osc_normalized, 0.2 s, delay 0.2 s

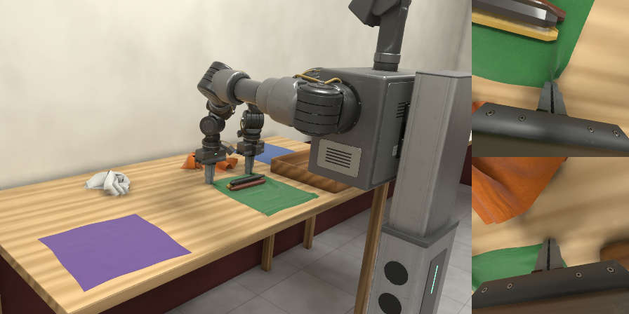R 615 -135 813, 1 0 -100, -3 -100 0, 2. L 619 70 813, 1 0 -100, 3 100 0, 2. Base. Camera -481 1079 1346, 67 -69 -28, -70 -71 7

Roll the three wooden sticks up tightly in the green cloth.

[-0.009, -0.004, 0.067, 0.000, 0.000, 0.000, 1.00, -0.015, 0.007, 0.067, 0.000, 0.000, 0.000, 1.00, 0.000, 0.000, 0.000]
